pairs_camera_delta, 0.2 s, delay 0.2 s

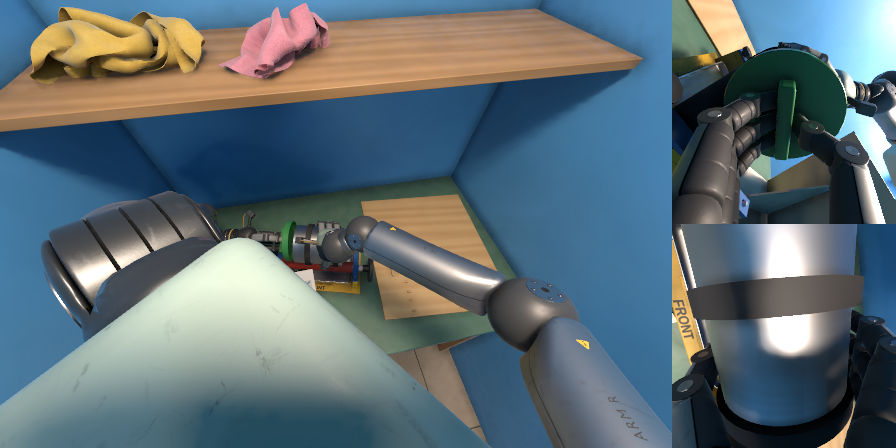R -34 66 778, -18 7 98, 7 -99 9, 113, tips 0 -68 146, 23 62 147, 0 63 147, -23 64 147. L -172 52 785, 100 4 -5, -4 -21 -98, 7, tips 0 13 144, 23 -12 146, 0 -12 146, -23 -12 146. Base. Head 41 54. Camera 1647, 0 -58 -82

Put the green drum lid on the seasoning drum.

R: position x=+0 y=+0 z=+0 rotation rx=+0.0 ry=+0.0 rz=+0.2 grip=-15 thumb thumb_x=+0 thumb_y=+44 thumb_z=+1 index index_x=+0 index_y=-24 index_z=+2 middle middle_x=+0 middle_y=-24 middle_z=+2 ring ring_x=+0 ring_y=-18 ring_z=+3 | L: position x=+4 y=+4 z=+3 rotation rx=-0.1 ry=-0.8 rz=+0.6 grip=-7 thumb thumb_x=+0 thumb_y=-35 thumb_z=-22 index index_x=+0 index_y=+24 index_z=-13 middle middle_x=+0 middle_y=+23 middle_z=-12 ring ring_x=+0 ring_y=+24 ring_z=-13 | base forward=+0 left=+0 turn_left=+0.0
